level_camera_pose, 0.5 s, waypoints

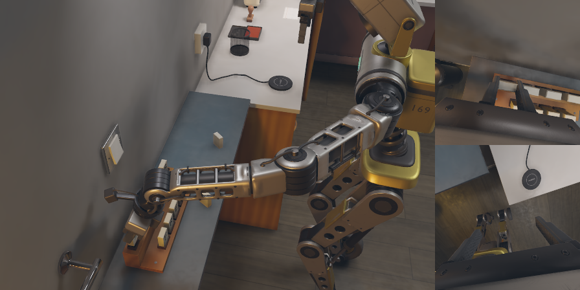R 295 701 1310, 0 100 0, 31 0 95, 110. L -206 872 623, -41 91 9, 22 0 98, 32. Camera 983, 0 68 73, 100 -1 0
R574675578500600500531500595110 L448718406459591509522500598032

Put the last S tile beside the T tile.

L448720406459591509522500598023
